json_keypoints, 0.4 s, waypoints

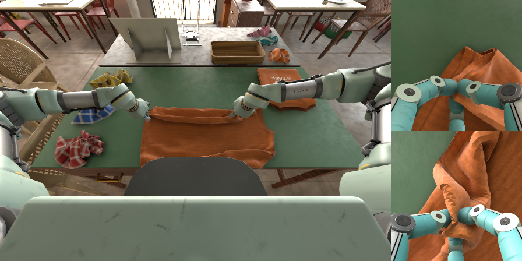R 522 -207 867, 44 0 -90, -90 -8 -44, 4, tips 0 -11 143, 9 3 143, -9 4 143. L 527 261 846, 41 0 -91, 83 -42 37, 1, tips 0 9 142, 7 -3 142, -7 -4 142. Base. Head 0 58. Camera 95 0 1385, 53 0 -85, 0 -100 0
{"right": {"points": [469.4, -206.9, 974.5, 532.9, -206.0, 872.0, 511.2, -208.1, 861.3], "thumb": [0.0, -11.0, 143.0], "index": [9.2, 3.1, 142.8], "middle": [-9.0, 3.9, 142.6]}, "left": {"points": [477.7, 261.1, 955.8, 535.4, 256.6, 850.1, 518.2, 265.4, 842.4], "thumb": [0.0, 9.3, 142.4], "index": [7.1, -3.2, 142.2], "middle": [-7.1, -3.8, 142.3]}, "base": [0.0, 0.0, 0.000], "head": [-0.001, 1.012]}

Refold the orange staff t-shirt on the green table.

{"right": {"points": [519.3, -196.8, 994.4, 590.8, -195.3, 895.8, 553.3, -198.8, 877.5], "thumb": [0.0, 10.6, 128.9], "index": [-19.6, -11.5, 118.8], "middle": [19.9, -11.9, 117.7]}, "left": {"points": [488.4, 259.1, 962.1, 554.7, 249.9, 860.2, 518.8, 268.2, 844.3], "thumb": [0.0, -11.5, 128.2], "index": [-20.9, 11.7, 118.0], "middle": [20.9, 12.0, 118.0]}, "base": [0.3, 0.1, 0.000], "head": [-0.003, 1.010]}
